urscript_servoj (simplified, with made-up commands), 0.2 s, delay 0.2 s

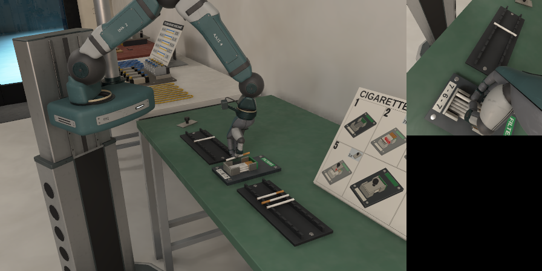R joints -34 47 100 44 -108, 449 222 42, 34 -46 -82, -73 42 -54, 0, tips 17 37 106, 19 53 108, 7 44 69. Torso joints 744. Base. Camera 1107 -672 590, -61 69 -38, 76 64 -6
servoj([-0.6000, 0.8215, 1.7525, 0.7692, -1.8895])
rq_move(255)
set_thumb([0.017, 0.037, 0.106])
set_index([0.019, 0.053, 0.108])
set_middle([0.007, 0.044, 0.069])
set_torso([0.744])
set_base([0.000, 0.000, 0.0000])

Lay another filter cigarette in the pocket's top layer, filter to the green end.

servoj([-0.5994, 0.8600, 1.7377, 0.7452, -1.8902])
set_thumb([0.017, 0.039, 0.105])
set_index([0.019, 0.051, 0.107])
set_base([0.000, 0.000, 0.0001])
